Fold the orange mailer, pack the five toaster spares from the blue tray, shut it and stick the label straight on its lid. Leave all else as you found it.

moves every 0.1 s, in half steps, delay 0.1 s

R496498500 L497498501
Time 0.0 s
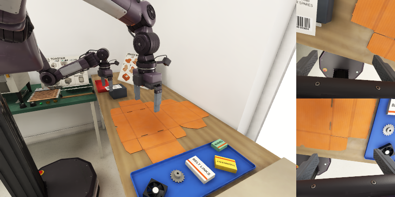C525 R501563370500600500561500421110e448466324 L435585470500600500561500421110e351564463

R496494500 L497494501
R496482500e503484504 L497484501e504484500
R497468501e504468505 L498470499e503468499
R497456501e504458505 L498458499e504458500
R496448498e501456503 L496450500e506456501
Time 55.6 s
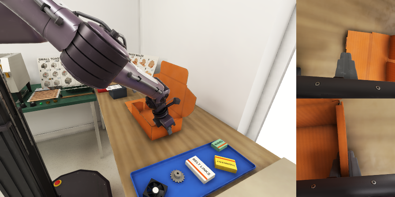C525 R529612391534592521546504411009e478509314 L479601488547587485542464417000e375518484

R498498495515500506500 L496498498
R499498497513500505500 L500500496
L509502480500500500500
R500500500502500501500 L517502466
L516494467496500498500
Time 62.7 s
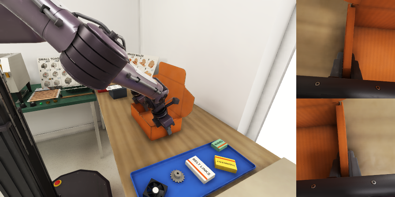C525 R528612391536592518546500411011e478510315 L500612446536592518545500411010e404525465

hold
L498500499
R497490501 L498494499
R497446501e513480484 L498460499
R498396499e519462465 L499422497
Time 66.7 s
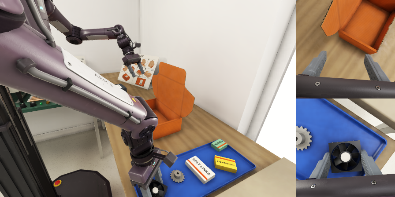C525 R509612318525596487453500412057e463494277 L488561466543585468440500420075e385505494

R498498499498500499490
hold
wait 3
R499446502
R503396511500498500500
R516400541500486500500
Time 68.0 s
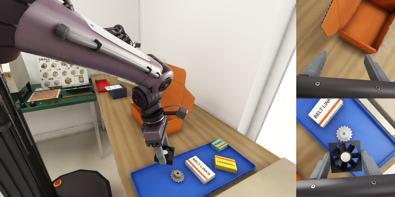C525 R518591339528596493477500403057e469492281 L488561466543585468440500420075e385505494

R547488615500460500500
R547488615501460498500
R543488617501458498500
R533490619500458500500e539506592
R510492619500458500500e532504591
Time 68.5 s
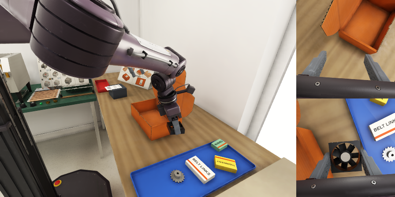C525 R533588375528596506522500402057e482500308 L488561466543585468440500420075e385505494

R485494619501462498500e520506584
R464506615501474498500e510514585
R461520604501486498500e501518590
R471562569
R486596533
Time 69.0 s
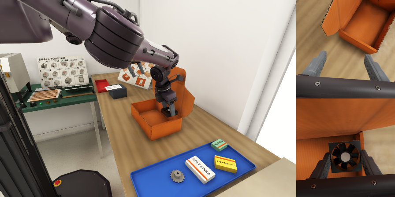C525 R528590404526596513546499411057e484503326 L488561466543584468440500420075e384505494

R493600508
R498580499501500498514
R498546495501500498511
hold
hold
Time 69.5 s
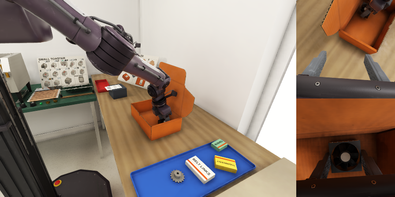C525 R526613409526596513546499411057e479510338 L488561466543584468440500420075e384505494

hold
R500500496
R499490497
R498442499e520480481
R501392494
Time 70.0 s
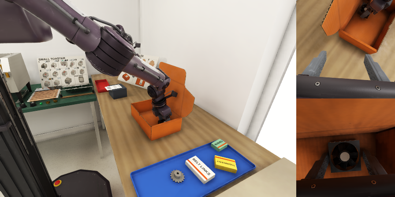C525 R526612409526596513546499411068e479510337 L488561466543584468440500420075e384505494

R508382468499502502500
R517402441499504502500
R532444408500506500500
R538484381500506500500e500476418
R524504369499506502500e490476410
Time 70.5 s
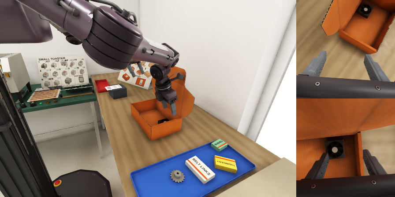C525 R530587398527596512544499410068e484502320 L488561466543584468440500420075e384505494

R505508366502506501500e479478406
R484510368500508500500
R468508371500508500500
R462508374500506500500
R462510374500506500500
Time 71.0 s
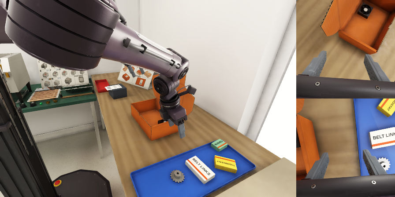C525 R530589358527596511537500407068e474493287 L488561466543584468440500420075e384505494

R462512374500506500500
R464510382500506500500
R476504427
hold
R499498502
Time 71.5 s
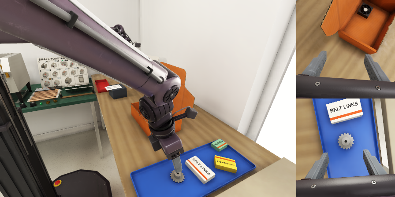C525 R522592331528596509533500406068e465483273 L488561465543585468440500420075e385505494

hold
hold
hold
R516528504500500500486
R533558511
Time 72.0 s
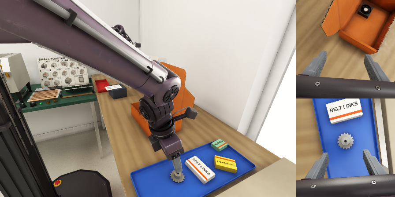C525 R523593331527596509533500406068e466485275 L488561466543584468440500420075e385505494

R530572512e525550546 L499500502
R518570508
R507554504
R498534499
R496514498
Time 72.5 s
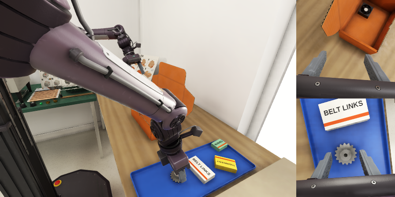C525 R529611333527596509533500406054e469496284 L489561466543585468440500420075e385505494

hold
hold
R499498502500500500460
R499498502500500500460
R497498501500500500460
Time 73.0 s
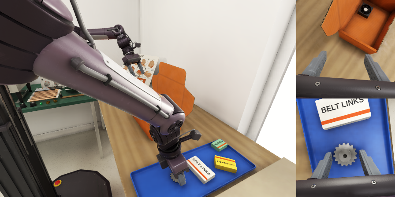C525 R529612333527596509533500406054e469496284 L488561466543585468440500420075e385505494

hold
R498498499500500500460
R498498499500500500471
hold
hold
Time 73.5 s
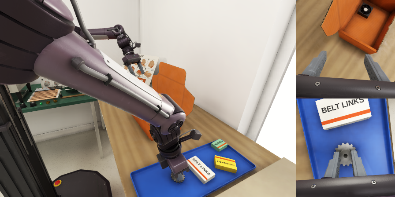C525 R529612333527596509533500406022e469496284 L488561466543585468440500420075e385505494

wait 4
R499444502
R499394511
R497396544500498500500
R491424582500494500500
R492452610500492500500e535516544
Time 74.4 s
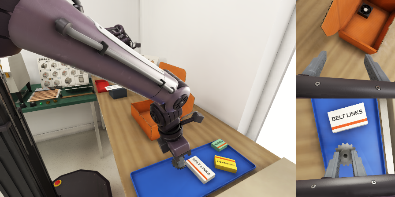C525 R528594340527596510534500406022e470490281 L488561465543585468440500420075e385505494

R492474623500492500500
R490484627498492499500
R485484624500492500500
R473486620501492498500
R461492618501492498500e525530584
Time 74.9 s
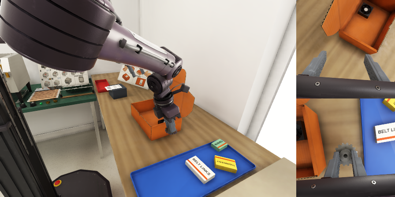C525 R526588370526596512541500409022e478497296 L488561466543585468440500420075e385505494

R452504613500494500500e520530588
R450520603500496500500e510532585
R462560570e496534569
R481596535
R491600509
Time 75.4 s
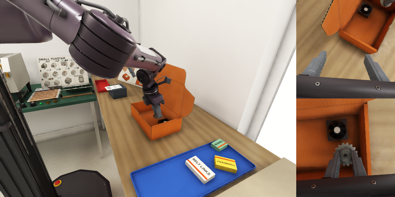C525 R514594399526596512545499411022e481506317 L488561466543584468440500420075e384505494

R497584496501498498515
R499548493501498498511
hold
hold
hold
